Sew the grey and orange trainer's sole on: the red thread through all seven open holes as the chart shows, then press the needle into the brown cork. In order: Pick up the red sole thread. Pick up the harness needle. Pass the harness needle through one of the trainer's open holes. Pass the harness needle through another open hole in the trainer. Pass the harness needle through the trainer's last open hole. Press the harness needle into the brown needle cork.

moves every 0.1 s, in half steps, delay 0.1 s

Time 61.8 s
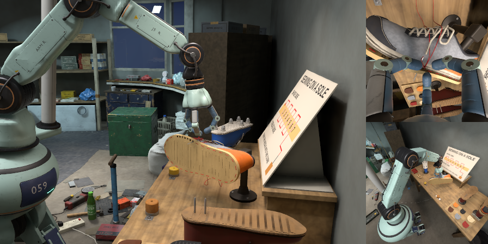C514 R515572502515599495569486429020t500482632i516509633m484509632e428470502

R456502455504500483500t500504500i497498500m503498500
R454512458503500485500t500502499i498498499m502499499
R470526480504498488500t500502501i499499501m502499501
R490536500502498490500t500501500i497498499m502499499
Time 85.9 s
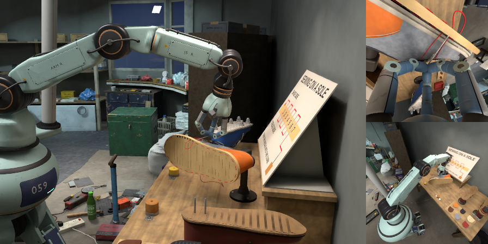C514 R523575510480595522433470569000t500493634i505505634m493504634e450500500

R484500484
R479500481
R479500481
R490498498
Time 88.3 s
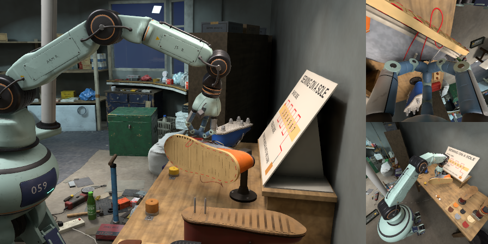C514 R514575513480595522434470569000t500493634i506505634m493504634e444490500

R475500480
R472500478498498503500
R473498476
hold
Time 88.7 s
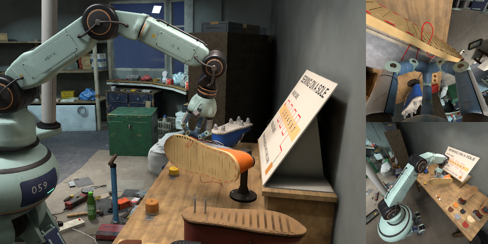C514 R510575509478595521434470569000t500493634i506505634m492505634e442486499

R491500492
hold
hold
hold
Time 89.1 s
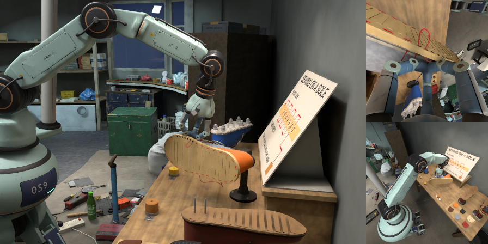C514 R509575509478595521434470569000t500493634i506505634m493505634e442486499

R491498492
R486498485
R487498486
hold
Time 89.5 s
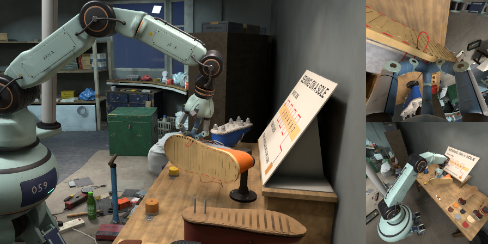C514 R508575508478595521434470568000t500493634i505505634m492505634e441485498

hold
hold
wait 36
R512498511496500495500t500505497i497496496m508495495
R529500525491498489500t500509494i492493492m512493491
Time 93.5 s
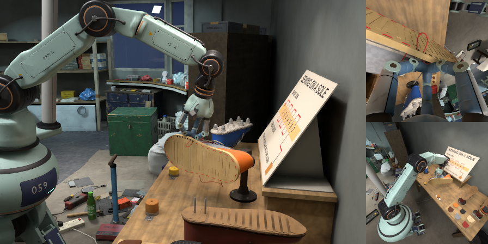C514 R508575508478596520434471569000t500493634i505505634m493505634e441485499

R538500533486496481500i491493491m513492490
R537500535483494476500t500510493i490493490
R533498533482492470500i490492490m514491489
R530498530483490469500t500510492i489492489m514491488
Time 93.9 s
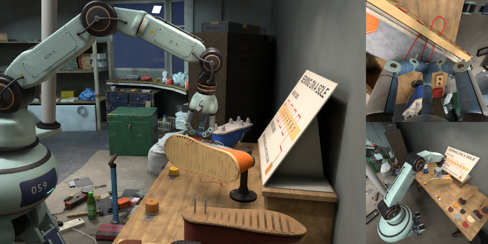C514 R517575514493599509428489568000t500494634i505505633m493505634e439482505

R526498530486488471500t500511492m515491488
R523496533488486475500i488491488m515490487
R521494536494488481500t500512491i487491487m516490486
R520492538497490486500t500511491i488491488m515490487
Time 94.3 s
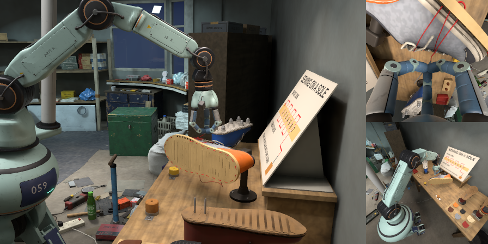C514 R523574521513599499422510561000t500494634i505505633m494505634e436479510

R519492540500492490500
R516492540500492490500
R514492544500492490500
R514490544501492491500i487491487
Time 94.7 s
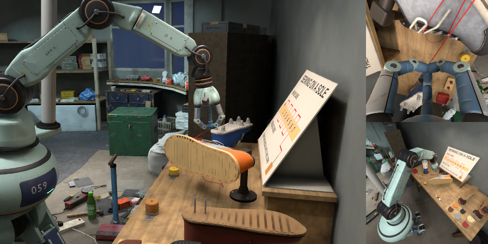C514 R527573530520598500419517556000t500494633i505505633m494505634e436478514

R513490545501492491500i488491488
R511488544501492491500
R509486543500492493500t500512491i487490487m516489486
R509488540500492493500t500513490i485489485m518489484
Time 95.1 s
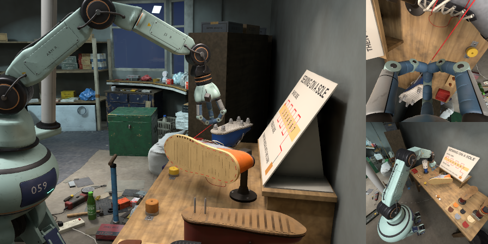C514 R529570539526596501417522551000t500494633i505505633m494505634e435478518

R505494525t500515488i484488483m519488482
R502498508499498497500t500511492i488491488m515490487
hold
R498500499
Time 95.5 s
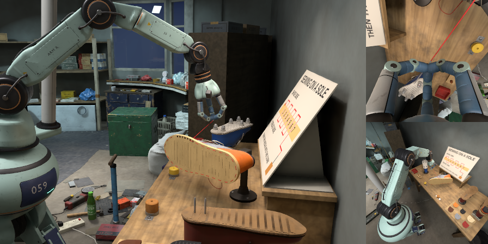C514 R530569544529596502416525549000t500494633i505505633m494505634e435478519

hold
hold
hold
hold
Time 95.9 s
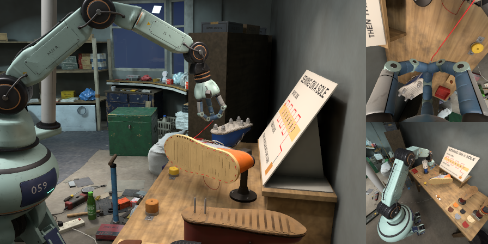C514 R530569543529596502416525549000t500494634i505505633m494505634e435478519

hold
hold
hold
hold
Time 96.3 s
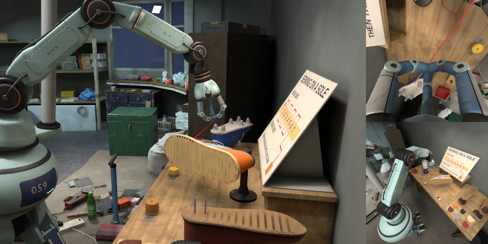C514 R530569543529596502416525549000t500494634i505505633m494505634e435478519

hold
hold
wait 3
R503494517501498498500
R503488534502494494500
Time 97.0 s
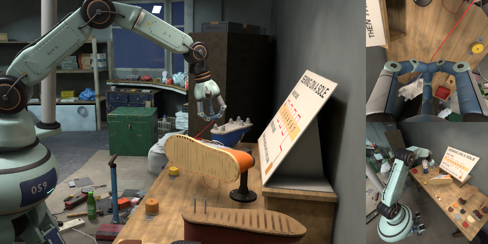C514 R531568545530595502416525548000t500494634i505505633m494505634e435478519

R502488540500492493500
R502486543500492493500
R502486540501494491500
R500486539501494491500
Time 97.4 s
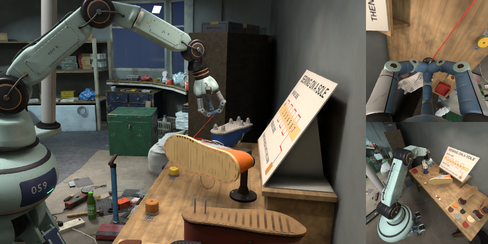C514 R531565553535593505415530544000t500494634i505505633m494505634e433477522

R499486540502494494500
R498484542502494494500
R497484539500492493500
R495484538501492491500
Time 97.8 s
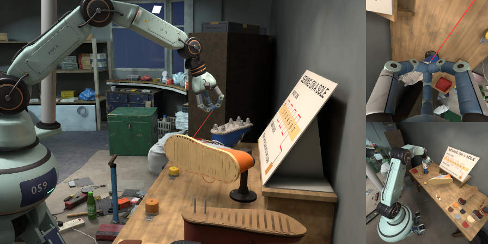C514 R531562562540592507415534539000t500494634i505505633m494505634e431476525

R494484540503494492500
R494484540502494494500
R493484541502494494500
R492482540502494494500t500511491i487491487m515490486
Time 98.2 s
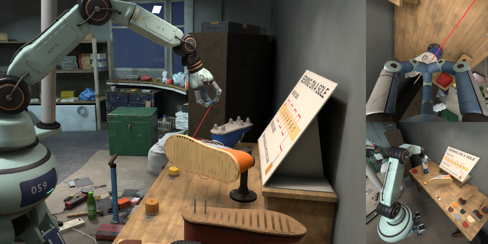C514 R530558571544589510415538536000t500494634i505505633m494505634e429475528

R490482542500494493500i488491488m515490487
R488480545501494491500
R487478550503494492500t500512491i487490487m516489486
R486476551503494492500t500513490i485489485m518489484
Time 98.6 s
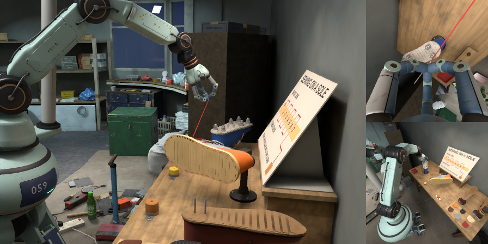C514 R527554579548587513415542533000t500494633i505505633m494505634e427473530

R483474556502492490500t500514488i484488483m519488482
R481472560502492490500
R477470565502492490500
R475468568502492490500
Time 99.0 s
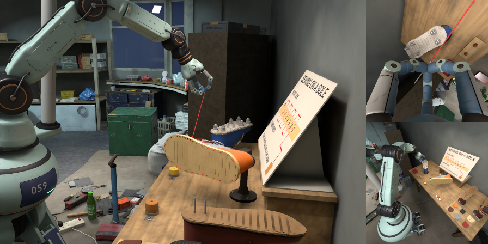C514 R523548593554582517417548528000t500494633i505505633m494505634e422471534

R473464571504492488500
R469460576504492488500
R465460578504494488500
R464460580504494488500
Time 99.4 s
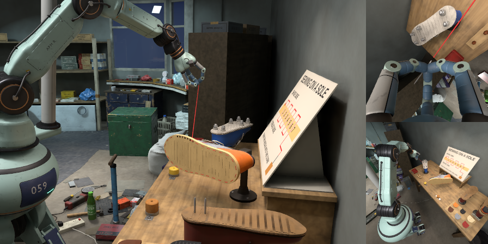C514 R517540607560577521420555525000t500494633i505505633m495505634e417469538

R464460580505492486500
R464460577505494486500
R462460576504496488500
R461460578502496487500
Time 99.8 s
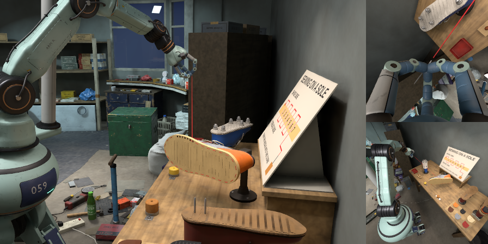C514 R509531622566571526425561524000t500494633i505505633m495505634e413468544

R462462576502494490500
R462462576504494491500
R465460575503494495500
R467462572502494497500
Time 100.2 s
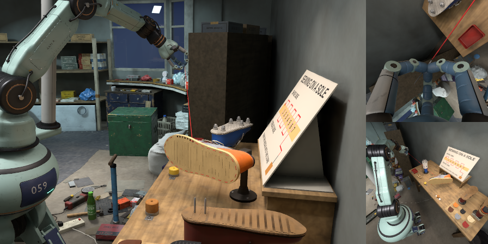C514 R501523638569566530428565522000t500494633i505505633m495505634e409469550

R472468561501494498500
R478476546t500511492i488491488m514490487
R487486525m514490488
hold
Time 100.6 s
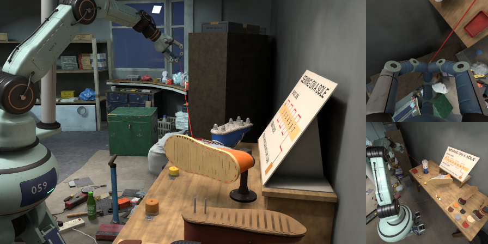C514 R496518649569566531428566520000t500494633i505505633m495505634e408473556

hold
hold
hold
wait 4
R491490523502498501500
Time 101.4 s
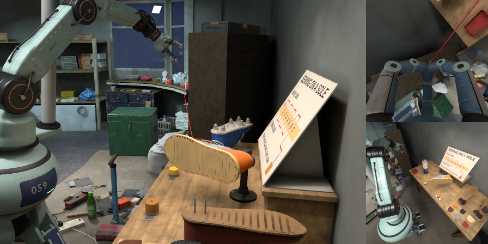C514 R497518648569566532428566520000t500494633i505505633m495505634e408473556

R484478545
R481472555500498500500
R483474556500496500500
R487480547
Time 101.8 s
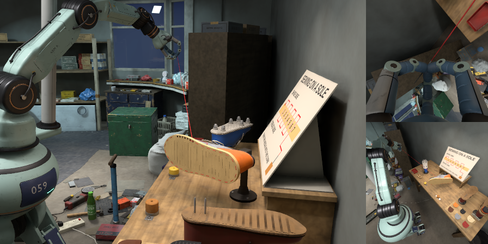C514 R493513658568566533427565520000t500494633i505505633m495505634e407479564

R492486533
R496492519
hold
R500498500501500498500
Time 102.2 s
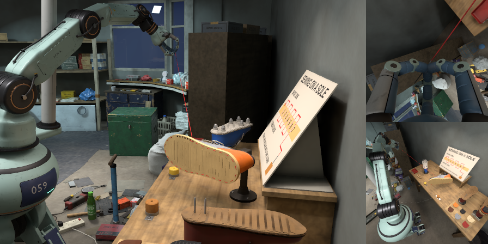C514 R492510664567566534426565519000t500494633i505505633m495505634e407485569

hold
hold
hold
hold
hold
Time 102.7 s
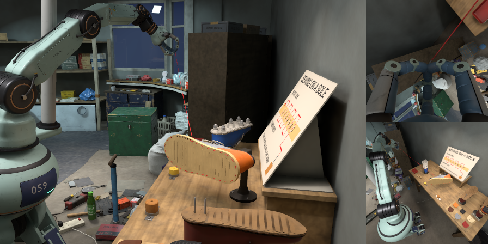C514 R492510664568565534427566519000t500494633i505505633m495505634e407484569

R505504479505510506500
R511506456510520514500
R516508431515532520500
R520512412521542526500
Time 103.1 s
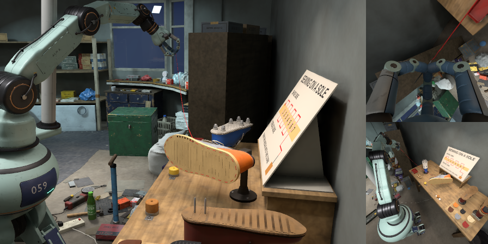C514 R494512655566569529425557534000t500494633i505505633m495505634e408479563

R522516398524550529500t500512491i486490487m515489486
R524518392525556527500t500513490i485489485m517489484
R524516392526558525500t500514488i483488483m518488482
R524516392526560525500
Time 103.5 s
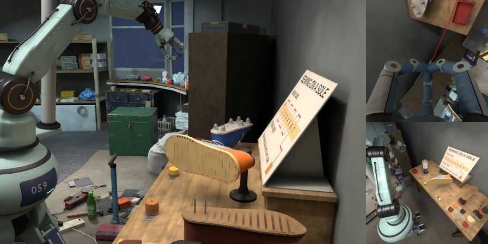C514 R498515635562576520435535567000t500494633i505505633m495505634e409472554

R522516394526560523500
R522518394525562520500
R523518397524562519500
R523518397525564517500
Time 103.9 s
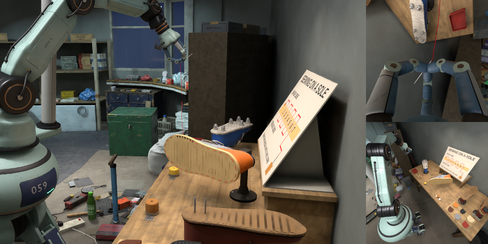C514 R503520608555583509474507596000t500494633i505505633m495505634e410465540

R523516399526566515500
R521514400524566514500
R522516401524564512500
R521516403523564509500
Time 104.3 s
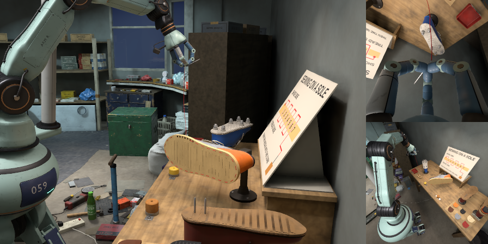C514 R508523586548587500523487596000t500494633i505505633m495505634e411462531

R521516403522566508500
R521514403520566506500
R522516406520566506500
R522516406521566505500t500513490i485489485m517489484
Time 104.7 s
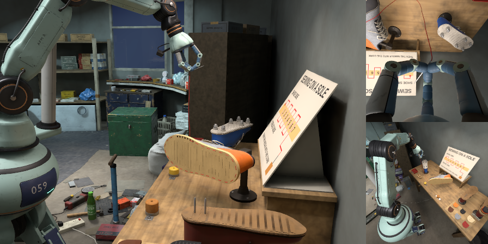C514 R512527565542590493567474570000t500494633i505505633m495505634e413461524

R520516407519566504500t500514488i484488483m518488482
R520516407518566503500
R519516409519566501500
R520518407519568501500t500513490i485489485m517489484
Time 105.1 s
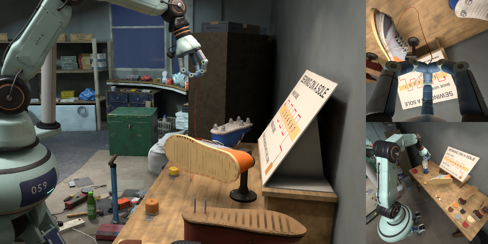C514 R516531544535593488592468524000t500494633i505505633m495505634e415461518

R519526409516566501500t500512491i486490487m515489486
R518540415515566503500t500511492i488491488m514490487
R514560424514568505500
R511578435513570506500
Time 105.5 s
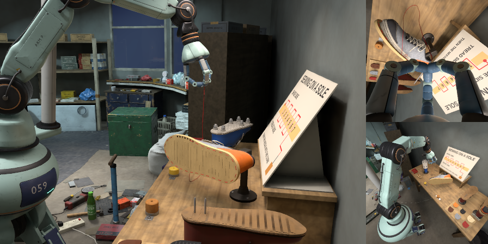C514 R519540525526595484591471471000t500494633i505505633m495505634e421465513

R507594454510568510500t500512491i486490487m515489486
R501606471509562511500t500513490i485489485m517489484
R496606485506546509500t500514488i483488483m518488482
R496598492504528505500
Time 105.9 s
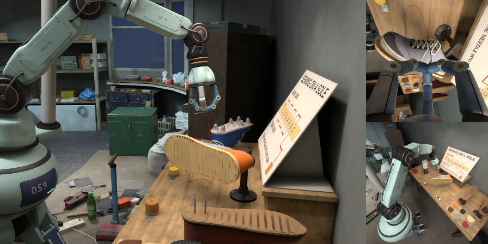C514 R520562518511598483571480432000t500494633i505505633m495505634e432474512

R495576497502512501500
R495556497500504500500t500513490i485489485m517489484
R497530498500500500500t500512490i486490486m516489485
Rt500511492i488491489m514490488
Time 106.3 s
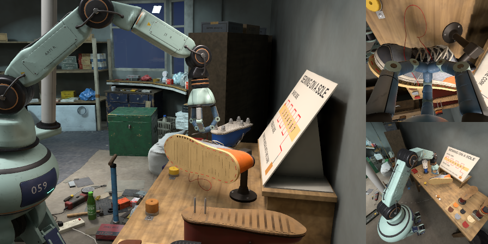C514 R519575517509598483567482428000t500494633i505505633m495505634e436478512

hold
Ri488491488
hold
hold
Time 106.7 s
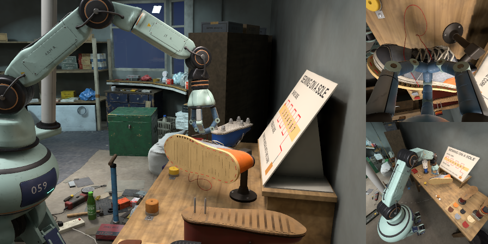C514 R519575517509598483567482428000t500494633i505505633m495505634e436478512

hold
hold
hold
hold
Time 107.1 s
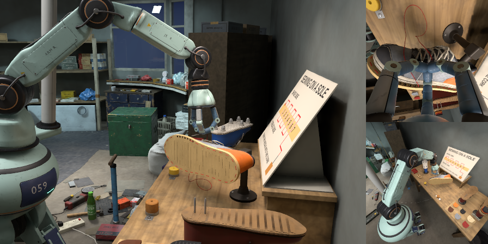C514 R519575517509598483567482428000t500494633i505505633m495505634e436478512

hold
R501500496
R501500491500502500500
R500500490
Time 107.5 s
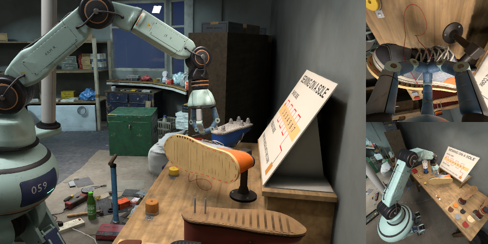C514 R519575516509598483567482428000t500494633i505505633m495505634e436478512

R498500492
R497500493
R496502495
R497504493
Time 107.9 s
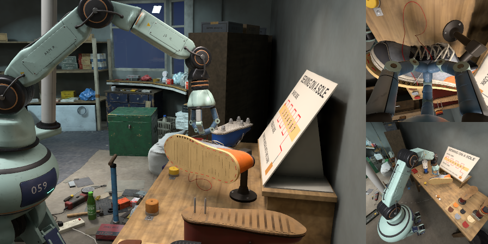C514 R518575515509598483567482428000t500494633i505505633m495505634e436478511

R497504493
R497504493
R496502492
R491500492
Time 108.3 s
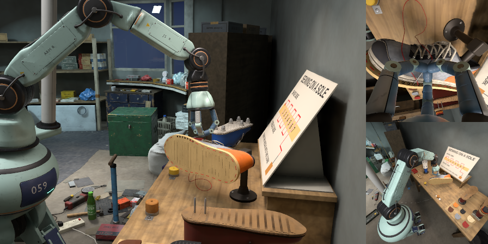C514 R518576513509598483567482428000t500494633i505505633m495505634e435477511

R490500490
R485498487
R480498484
R478498480
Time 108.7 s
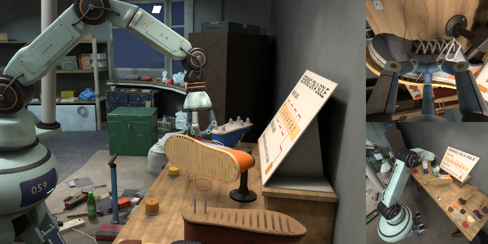C514 R514576510509598483567481428000t500494633i505505633m495505634e433475509

R478500480
R483500483
R487500486
R493500493
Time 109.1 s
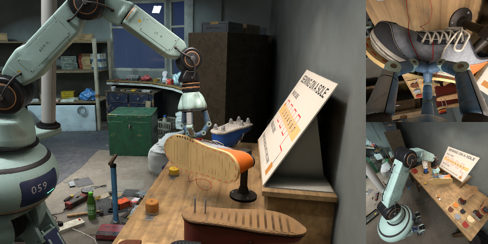C514 R511576507509598483567481428000t500494633i505505633m495505634e431472508

R497500498
Rm514490487
Rt500512491i487491487m515490486
Ri486490487m515489486
Rt500507493i491493490m510492489
R500496500501500498500t500499497i500498496m501498496
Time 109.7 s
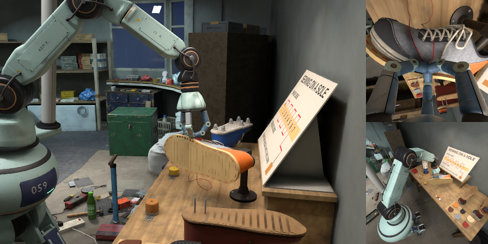C514 R510575506509598483567481428000t500494633i505505633m495505634e430472507

R498482496505498489500t500492500i506502499m494502499
R492470490509494477500t500492500i507503500m492503500
R466476464508492471500t500493500i506503501m492503499
R444500444508492474500t500498500i503501501m496502500
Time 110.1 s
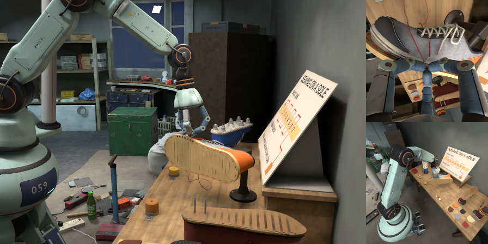C514 R507572503523597488566475429012t500485633i511507632m488507632e421464504

R460522463508494478500m499501500
R488534492506496485500
R501524506503498492500m501500500
R501508503
